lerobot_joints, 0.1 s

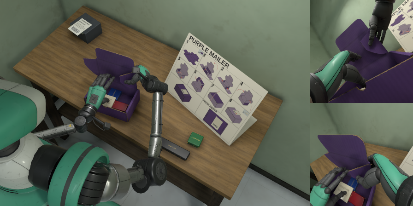R joints 34 24 -26 81 69 -55 19, 577 -63 949, -13 73 -67, 99 17 -1, 23, tips 15 29 123, 21 67 124, 4 67 124, -13 67 122, -28 68 110. L joints 12 12 -49 89 -80 -47 96, 532 11 887, 81 -1 -59, -59 0 -81, 96, tips 16 10 123, 21 -104 125, 4 -107 125, -13 -107 122, -28 -104 102. Torso joints 330. Base. Camera -189 -500 2103, 50 20 -84, 37 -93 0
{"right_j1.pos": 33.9, "right_j2.pos": 23.8, "right_j3.pos": -25.9, "right_j4.pos": 80.8, "right_j5.pos": 68.8, "right_j6.pos": -54.8, "right_j7.pos": 18.7, "right_grip.pos": 24, "right_thumb_x.pos": 15.1, "right_thumb_y.pos": 29.0, "right_thumb_z.pos": 122.8, "right_index_x.pos": 21.2, "right_index_y.pos": 67.4, "right_index_z.pos": 124.3, "right_middle_x.pos": 3.7, "right_middle_y.pos": 67.3, "right_middle_z.pos": 123.9, "right_ring_x.pos": -12.5, "right_ring_y.pos": 67.4, "right_ring_z.pos": 121.7, "right_little_x.pos": -28.3, "right_little_y.pos": 67.9, "right_little_z.pos": 109.6, "left_j1.pos": 11.7, "left_j2.pos": 12.2, "left_j3.pos": -48.9, "left_j4.pos": 89.2, "left_j5.pos": -79.7, "left_j6.pos": -47.1, "left_j7.pos": 96.4, "left_grip.pos": 100, "left_thumb_x.pos": 16.0, "left_thumb_y.pos": 9.8, "left_thumb_z.pos": 122.8, "left_index_x.pos": 21.4, "left_index_y.pos": -103.8, "left_index_z.pos": 124.9, "left_middle_x.pos": 3.8, "left_middle_y.pos": -106.6, "left_middle_z.pos": 125.3, "left_ring_x.pos": -12.6, "left_ring_y.pos": -106.7, "left_ring_z.pos": 121.8, "left_little_x.pos": -28.1, "left_little_y.pos": -104.2, "left_little_z.pos": 102.3, "t1.pos": 330.2, "forward.pos": 0.0, "left.pos": 0.0, "turn_left.pos": 0.0}

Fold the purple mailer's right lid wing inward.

{"right_j1.pos": 35.4, "right_j2.pos": 23.5, "right_j3.pos": -25.7, "right_j4.pos": 78.1, "right_j5.pos": 72.3, "right_j6.pos": -56.8, "right_j7.pos": 13.9, "right_grip.pos": 43, "right_thumb_x.pos": 15.0, "right_thumb_y.pos": 16.4, "right_thumb_z.pos": 124.3, "right_index_x.pos": 20.5, "right_index_y.pos": 74.6, "right_index_z.pos": 125.2, "right_middle_x.pos": 3.7, "right_middle_y.pos": 72.8, "right_middle_z.pos": 125.4, "right_ring_x.pos": -12.5, "right_ring_y.pos": 74.0, "right_ring_z.pos": 121.8, "right_little_x.pos": -27.3, "right_little_y.pos": 75.6, "right_little_z.pos": 109.6, "left_j1.pos": 11.7, "left_j2.pos": 12.2, "left_j3.pos": -49.2, "left_j4.pos": 88.5, "left_j5.pos": -80.2, "left_j6.pos": -47.3, "left_j7.pos": 97.2, "left_grip.pos": 100, "left_thumb_x.pos": 18.0, "left_thumb_y.pos": 15.9, "left_thumb_z.pos": 119.8, "left_index_x.pos": 21.4, "left_index_y.pos": -105.5, "left_index_z.pos": 124.2, "left_middle_x.pos": 3.7, "left_middle_y.pos": -106.4, "left_middle_z.pos": 125.3, "left_ring_x.pos": -12.6, "left_ring_y.pos": -106.7, "left_ring_z.pos": 121.1, "left_little_x.pos": -28.1, "left_little_y.pos": -104.4, "left_little_z.pos": 102.4, "t1.pos": 330.0, "forward.pos": 0.0, "left.pos": -0.1, "turn_left.pos": 0.0}
